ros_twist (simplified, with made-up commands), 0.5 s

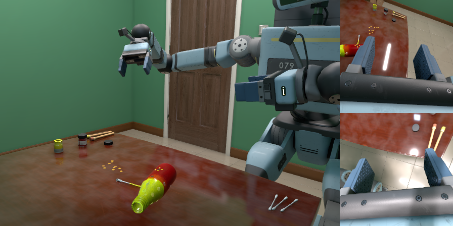R 544 -468 242, 56 35 -75, 40 -91 -13, 85. L 682 35 244, 6 -99 -16, -99 -7 11, 66. Camera 1269 302 326, -75 -62 -22, -64 77 3

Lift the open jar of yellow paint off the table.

right_twist: {linear: {x: 0.180, y: -0.016, z: -0.080}, angular: {x: -0.07, y: 0.22, z: -0.34}}
right_gripper: {position: 0.081}
left_twist: {linear: {x: 0.043, y: -0.065, z: -0.051}, angular: {x: -0.49, y: -0.08, z: -0.21}}
left_gripper: {position: 0.050}
